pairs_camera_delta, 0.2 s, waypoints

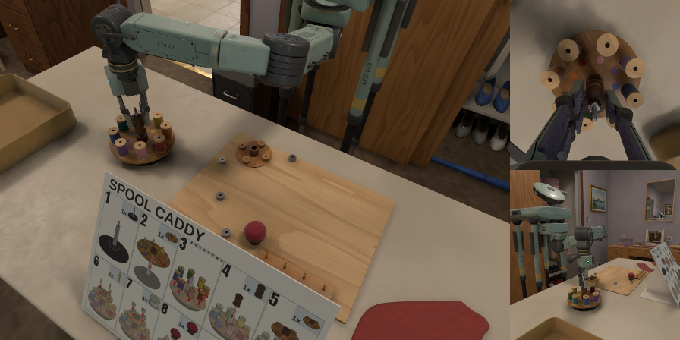R -308 -136 920, -5 67 74, -89 30 -34, 27. Base. Camera 709, 5 -68 -73

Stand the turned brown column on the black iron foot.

position x=+0 y=+7 z=+7 rotation rx=+0.0 ry=-0.1 rz=+0.0 grip=-9
